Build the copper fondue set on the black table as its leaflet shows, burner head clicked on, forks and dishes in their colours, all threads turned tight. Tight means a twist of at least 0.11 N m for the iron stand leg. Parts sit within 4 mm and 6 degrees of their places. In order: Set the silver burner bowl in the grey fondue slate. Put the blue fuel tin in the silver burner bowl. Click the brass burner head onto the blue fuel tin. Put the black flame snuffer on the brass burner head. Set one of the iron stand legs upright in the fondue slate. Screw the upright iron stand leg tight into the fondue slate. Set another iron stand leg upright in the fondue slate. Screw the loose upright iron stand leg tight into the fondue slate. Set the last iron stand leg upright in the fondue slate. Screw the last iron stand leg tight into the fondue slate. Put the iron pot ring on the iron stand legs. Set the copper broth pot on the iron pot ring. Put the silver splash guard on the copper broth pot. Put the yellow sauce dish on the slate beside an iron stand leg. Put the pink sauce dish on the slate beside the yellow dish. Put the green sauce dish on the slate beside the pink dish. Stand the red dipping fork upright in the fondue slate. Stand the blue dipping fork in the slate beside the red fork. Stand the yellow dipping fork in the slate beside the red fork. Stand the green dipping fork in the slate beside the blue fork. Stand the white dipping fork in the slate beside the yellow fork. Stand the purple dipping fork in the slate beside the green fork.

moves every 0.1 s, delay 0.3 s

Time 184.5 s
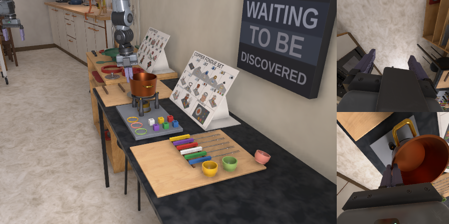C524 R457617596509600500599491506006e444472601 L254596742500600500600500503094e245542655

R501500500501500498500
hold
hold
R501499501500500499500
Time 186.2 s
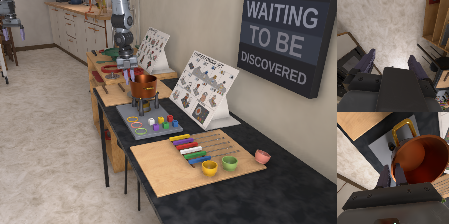C524 R457619596510600500599490506018e444473601 L254596742500600500600500503094e245542655

R500494558501505503540
R501505565501506503540
R502517562500506503536
R503528558500505503500
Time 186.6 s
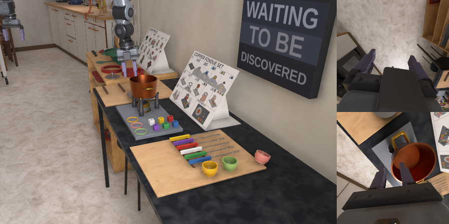C524 R457610607508600500600492502054e444465602 L254596742500600500600500503094e245542655

R504537554500505503500
R506542550500505502500e499558520
R506543545500504502500e497556527
R505540539500503502500
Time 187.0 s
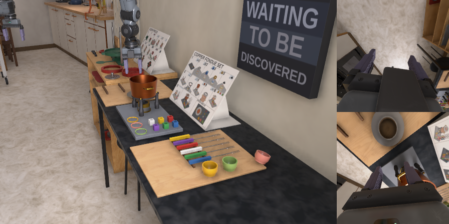C524 R458619633503600501600497493075e445484605 L254596742500600500600500503094e245542655

R502537525500503501500
R501533511
R501523502
hold
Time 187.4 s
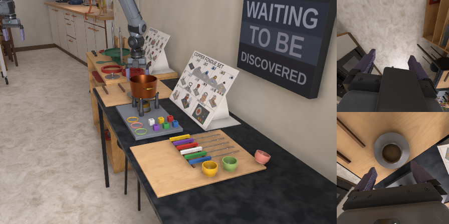C524 R461637652500600500599500487094e442506617 L254596742500600500600500503094e245542655

R501501499
hold
R499500500
hold
